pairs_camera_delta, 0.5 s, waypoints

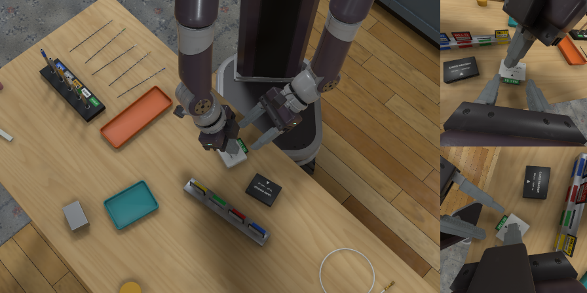R 28 4 1229, 36 47 81, -28 88 -39, 0. L 73 -29 1244, -70 59 41, -47 -81 35, 55. Camera 1170, 0 -41 -91

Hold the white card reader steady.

R: position x=+3 y=+8 z=+25 | L: position x=+0 y=-2 z=+0
